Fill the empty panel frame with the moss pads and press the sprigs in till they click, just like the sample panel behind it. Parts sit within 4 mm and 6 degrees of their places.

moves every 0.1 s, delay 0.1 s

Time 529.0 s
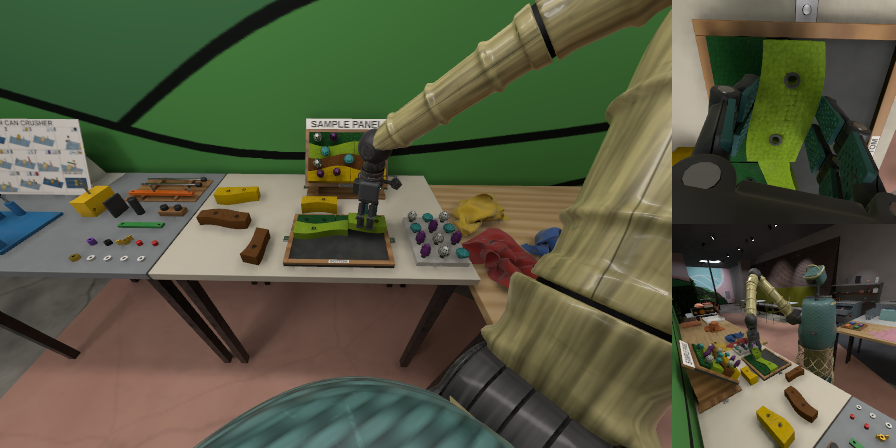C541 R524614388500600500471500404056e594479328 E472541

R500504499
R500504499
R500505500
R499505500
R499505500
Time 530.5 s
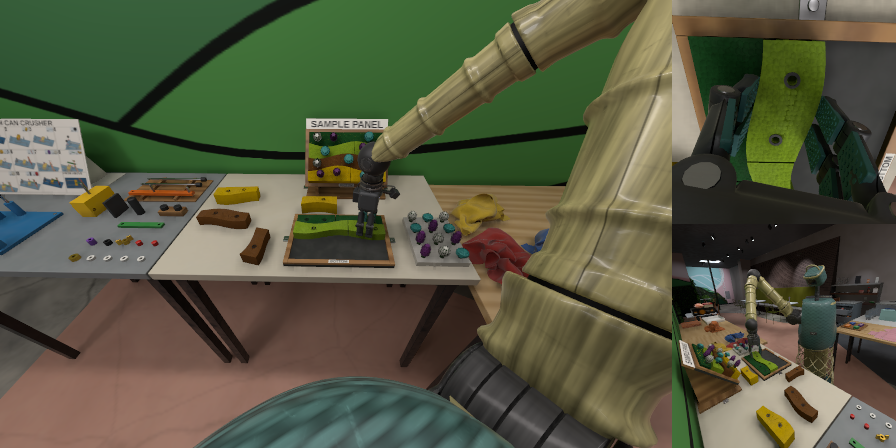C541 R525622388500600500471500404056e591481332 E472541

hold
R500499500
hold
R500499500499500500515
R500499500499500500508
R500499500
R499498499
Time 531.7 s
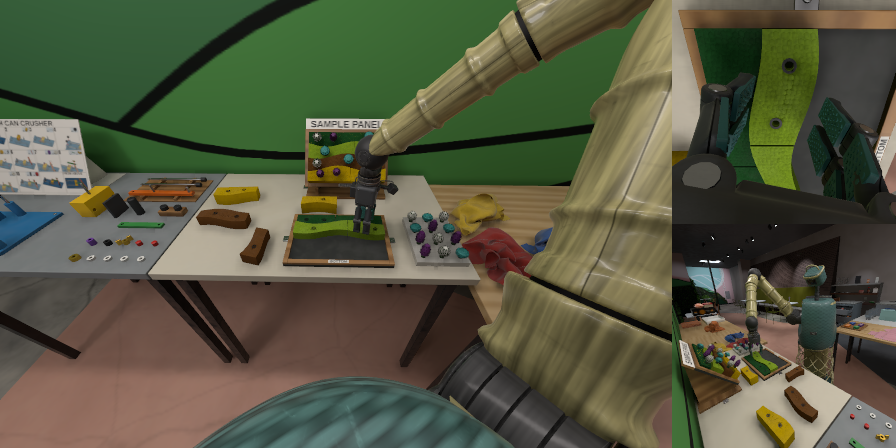C541 R519615387500600500465500406064e587477330 E472541

R446492491500520500500
R439498489500526500500
R437500489500531500500e429486499
R437500489500533501500e430489496
R438500489500534501500e429491491
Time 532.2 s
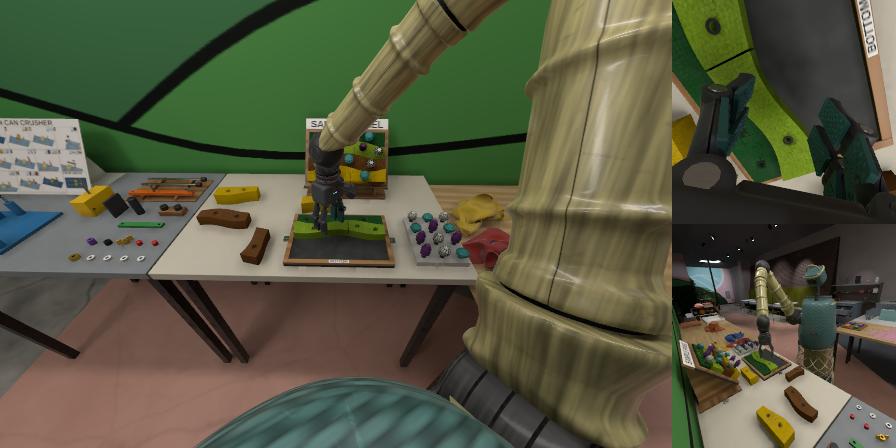C541 R487613382501600500424501435064e551468329 E472541

R438500489500535501500e429494487
R436500488500535501500e431498484
R437500489500533501500e435501483
R438500490500529501500e440504483
R443500491501523501500e449506484
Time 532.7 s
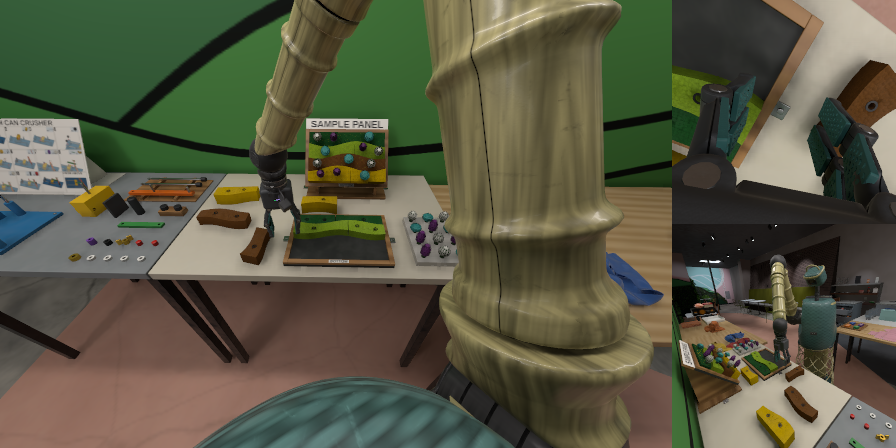C541 R453613376500600500400500491064e513468320 E472541

R453500492501517501500e460506487
R467500494500511501500
R483499497500506501500
R494500500
hold
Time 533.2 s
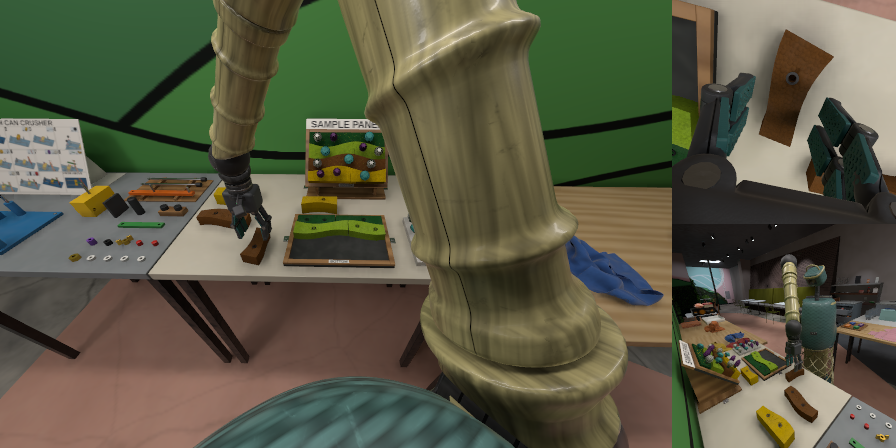C541 R438613373500600501401500510064e500470315 E472541

R500500500
hold
hold
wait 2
R501500501
hold
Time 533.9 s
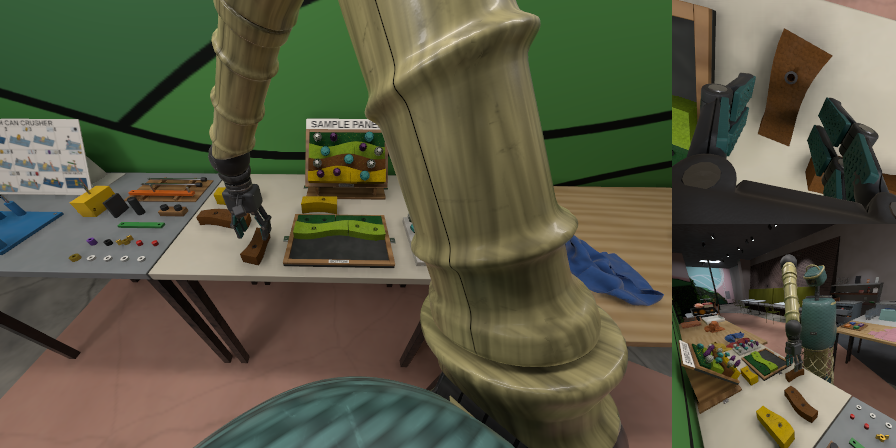C541 R438613374500600501400500510064e500470316 E472541

R500500500
hold
hold
R500505500500500500492
R500510500
R499513499
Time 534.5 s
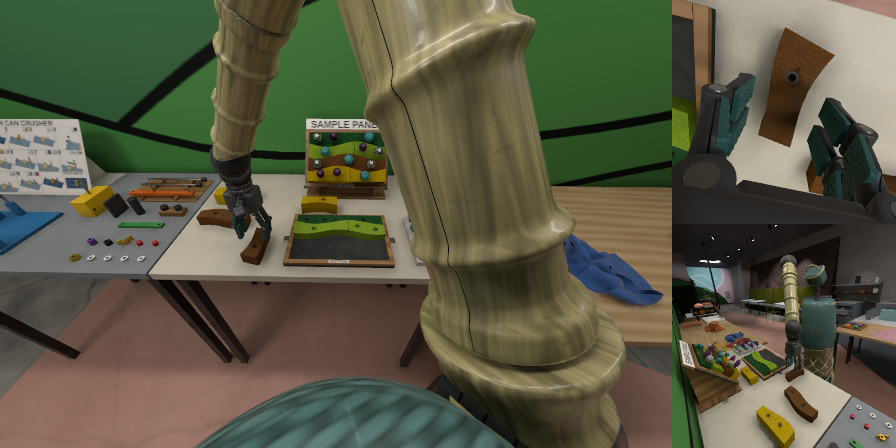C541 R438615374500600501400499510055e499471317 E472541

R499513499
R500511499
R500509500
R500507500
R500505500
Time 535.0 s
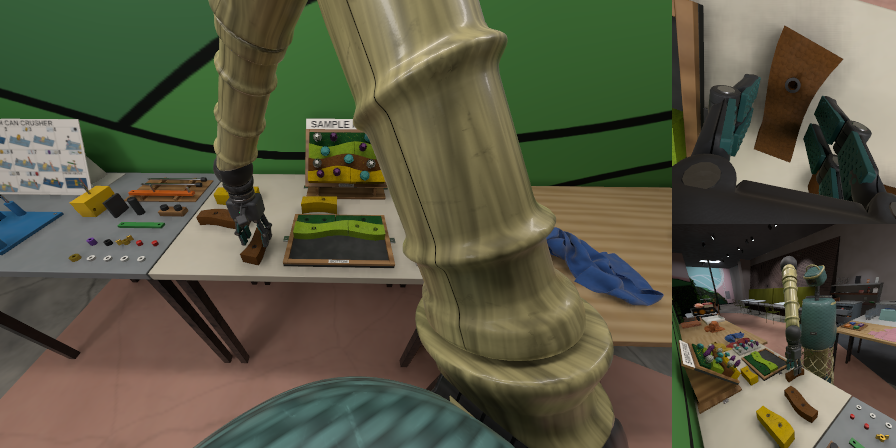C541 R438621374500600501400500510056e497473319 E472541

hold
hold
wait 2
R500500499499501500476
hold
R500500500500500500500
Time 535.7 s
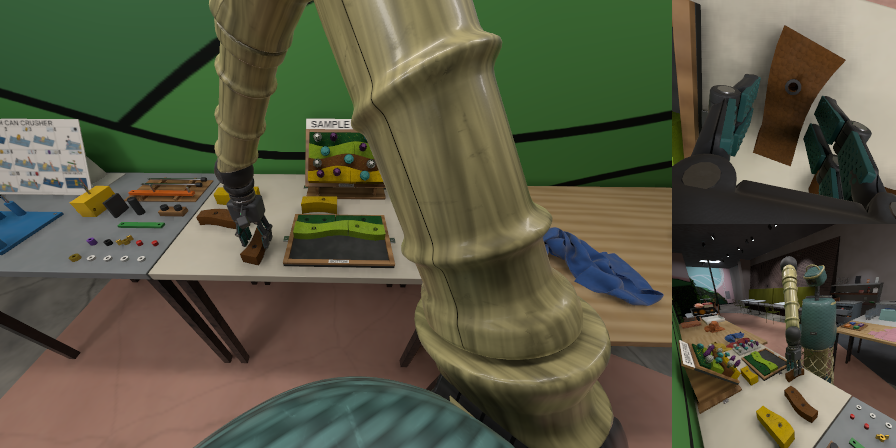C541 R438622373500600500401500511048e497474320 E472541

hold
R500498500
R500492500
R502483500500502500500
R510472500500509500500
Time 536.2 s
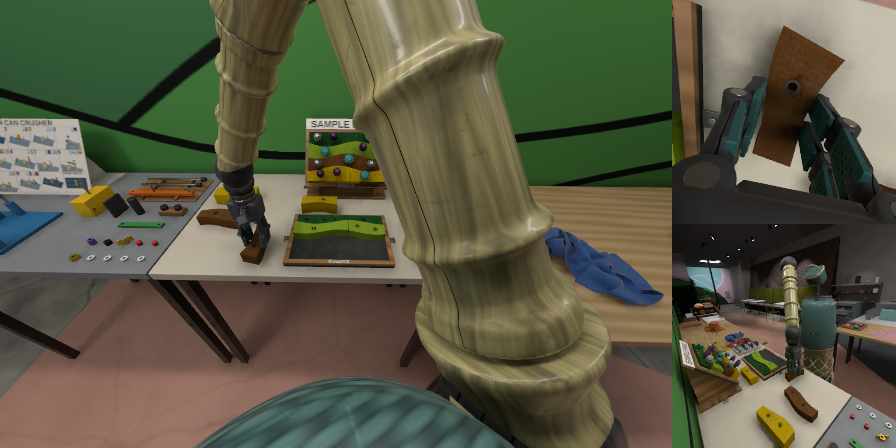C541 R438619373500600500401500511043e498472317 E472541

R519466501500517500500
R531473502500527500500
R540486504500536500500
R547496504500542499500e502490478
R550499504500545499500e499492480
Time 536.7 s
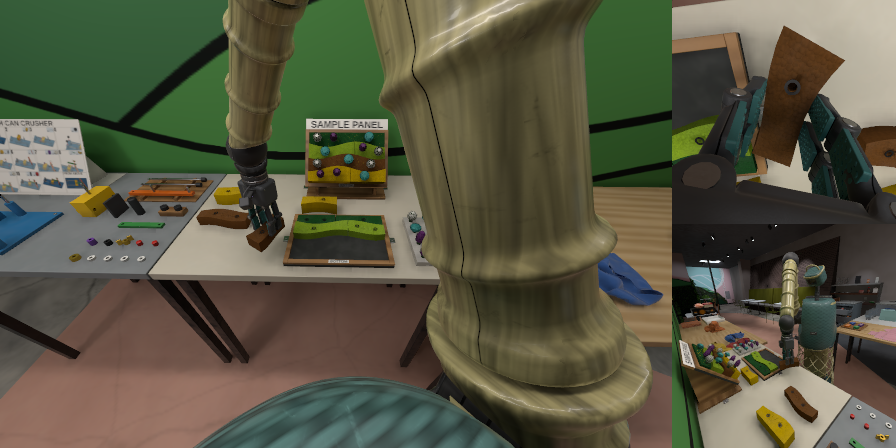C541 R454607375499600500417499555043e503464305 E472541

R550499504500544499500e495494481
R547500503500541499500e493497483
R537504503500534499500e491500490
R527507502500525500500e491502496
R516507501500514499500e493502500
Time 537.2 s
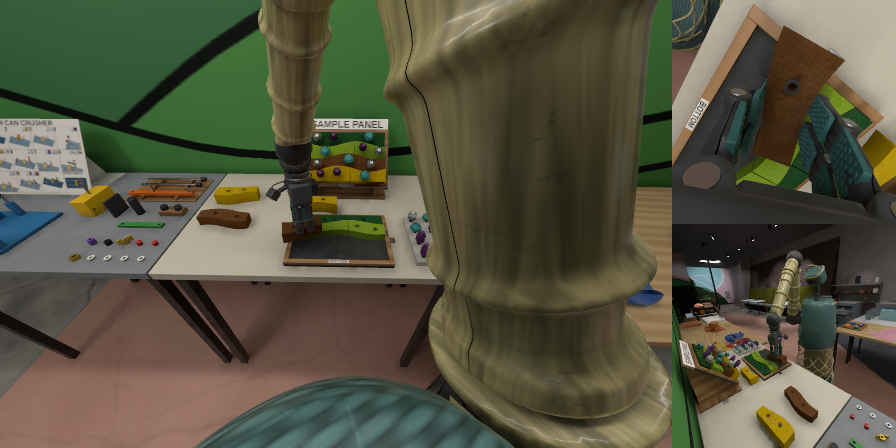C541 R478608377499600500477499597043e501462299 E472541

R507505501500506499500e496502501
R502501500
hold
hold
hold
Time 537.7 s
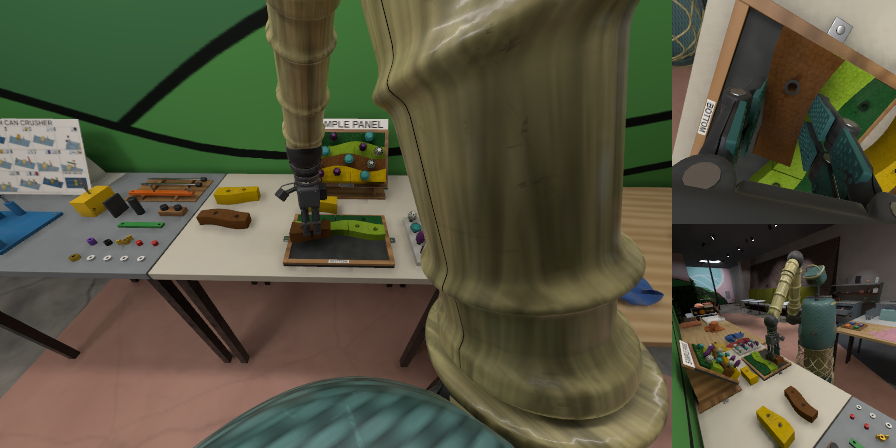C541 R481610377500600500485500599043e500463299 E472541

hold
hold
hold
R499500499
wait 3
R500501500
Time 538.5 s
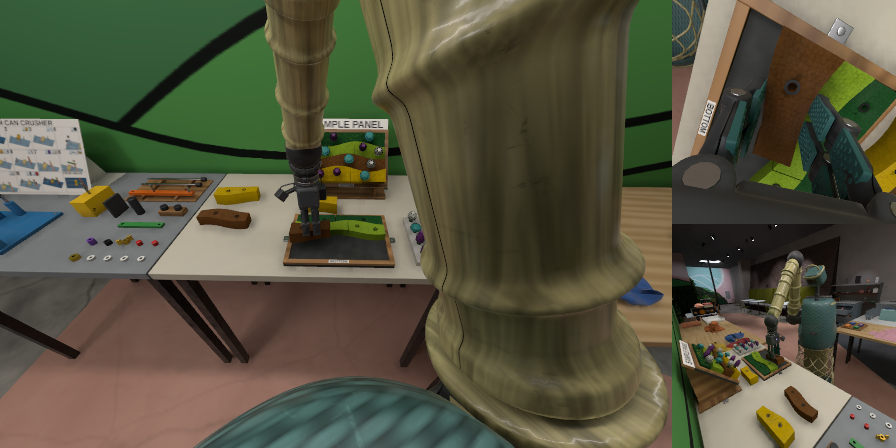C541 R481610377500600500485500599043e500463299 E472541

R499503500
R499504500
R499505500
R500505499
R500505499501501501500
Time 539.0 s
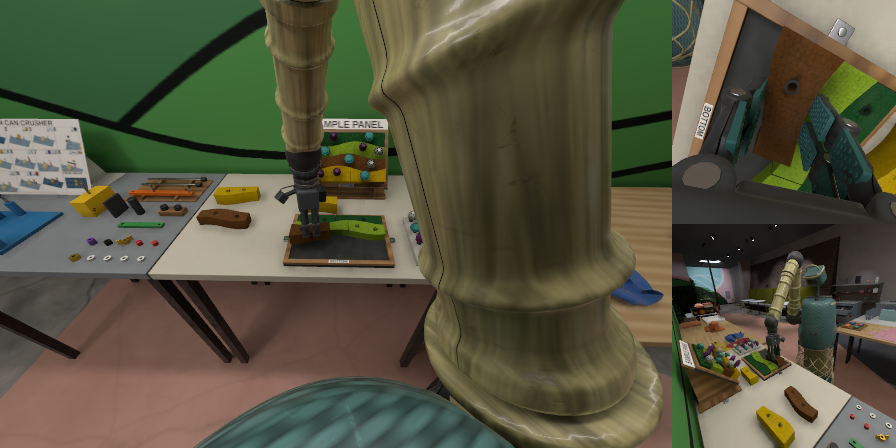C541 R480613377500600500485500599043e499463300 E472541

R500504500
R500504500500500500500
R500505500
R500505499
R500504499
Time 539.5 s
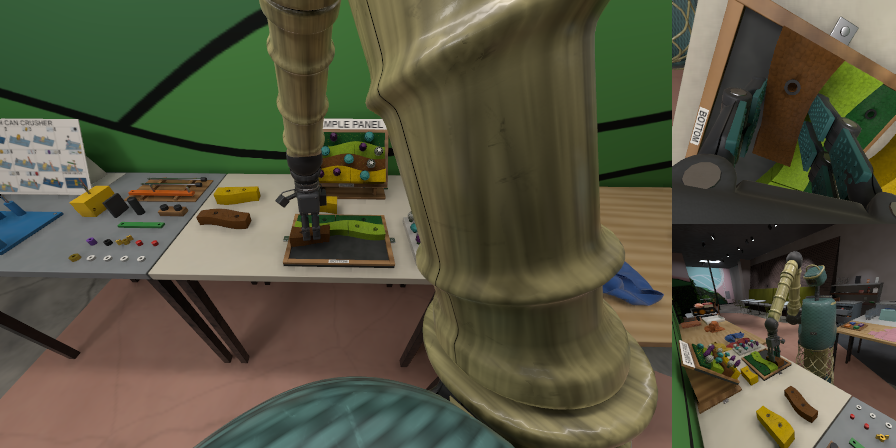C541 R480615376499600501486499599043e499464302 E472541

R500504500
R500505500
R499505500
R499505500
R499505501
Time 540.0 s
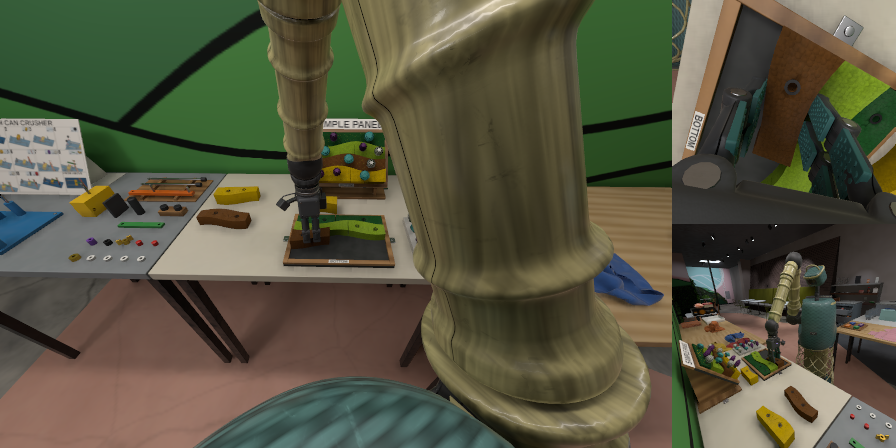C541 R480618377499600501486499599043e498466304 E472541

R499503501
R499501500
hold
hold
R499499500500500500526
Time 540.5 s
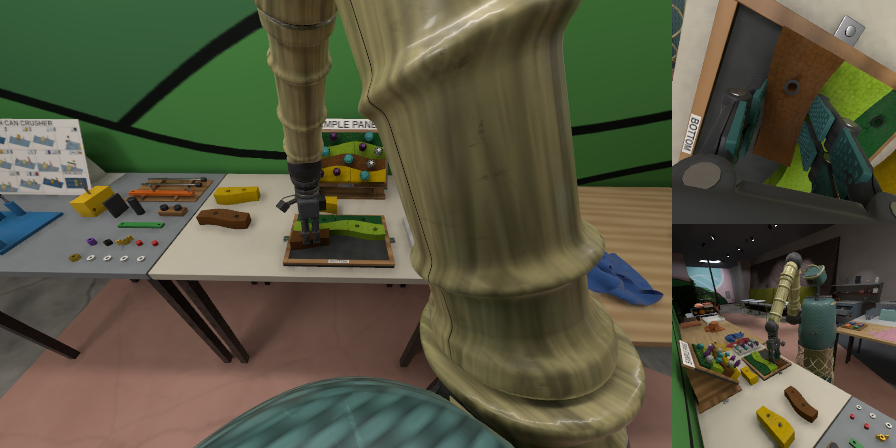C541 R480619377499600501486499599043e498466305 E472541

hold
R500498499
R500497500
R499492501500498500500
R495487502500495500500
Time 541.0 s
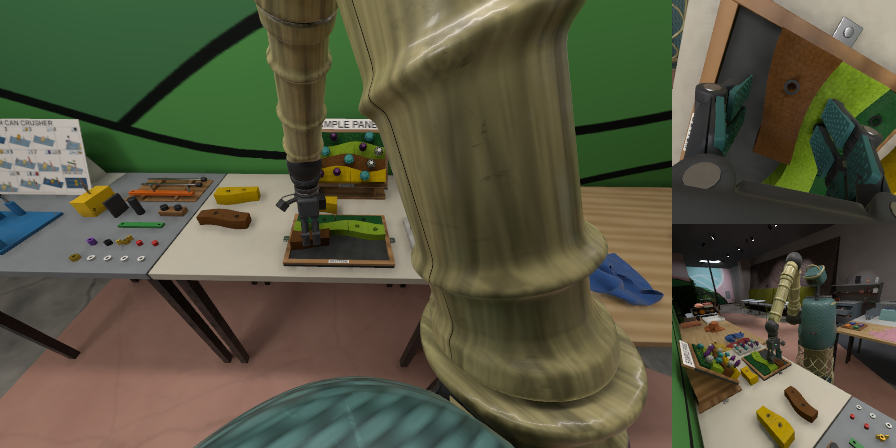C541 R480617377499600501485499599069e498465304 E472541

R486488504500487500500
R476492509500477500500
R464496514500466500500
R455499517500458500500
R451500518500454500500
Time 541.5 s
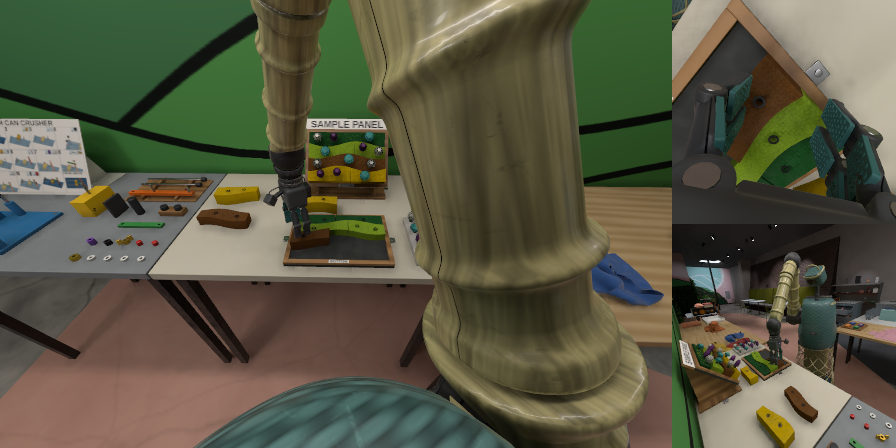C541 R464613383500600500439499579069e500467309 E472541

R451500518500452500500e508515535
R451500518500452501500
R451500518500452501500
R450500518500452501500
R449500518500452501500
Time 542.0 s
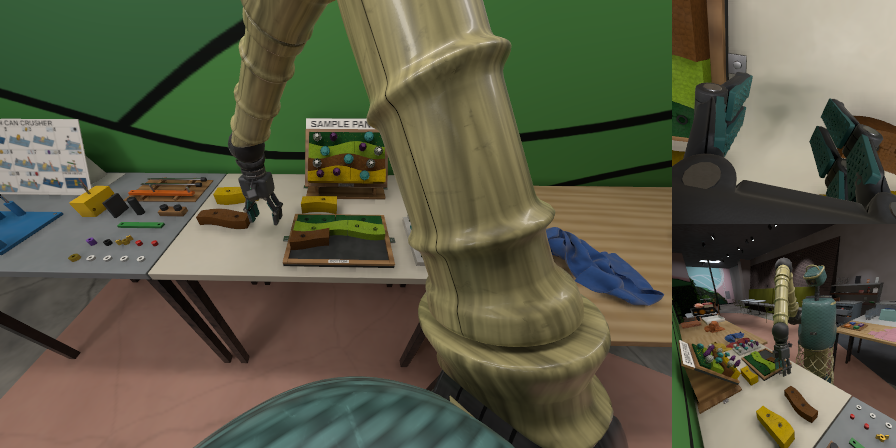C541 R437613393500600500400500499069e502477329 E472541

R450501519500453501500
R451501519501453501500
R450501518501453501500
R451500517500454501500
R458500515500460501500e491535528
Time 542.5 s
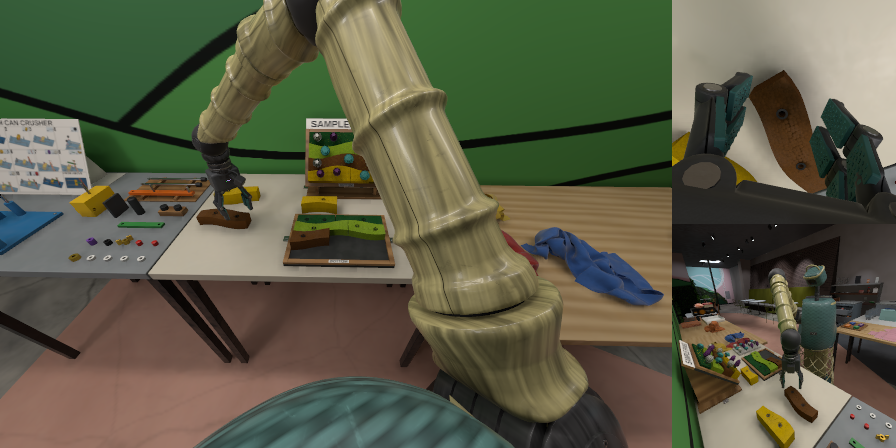C541 R410613403501600500439500421069e498495347 E472541

R467501512500468501500e491529521
R478500507500479501500
R488500503501488501500
R495500500
hold
